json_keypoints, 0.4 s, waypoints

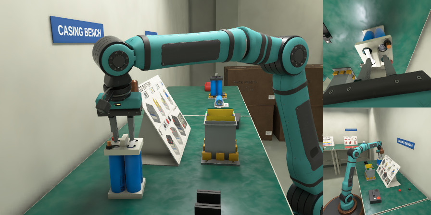R 643 411 165, 5 -25 -97, 98 20 0, 32. Camera 350 1092 403, 25 -94 -22, -97 -25 -4
{"arm": {"points": [636.5, 441.6, 281.1, 617.1, 406.1, 165.2, 668.2, 416.5, 165.2]}}

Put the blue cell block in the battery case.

{"arm": {"points": [637.0, 442.3, 274.4, 617.0, 406.5, 158.7, 668.2, 416.7, 158.4]}}
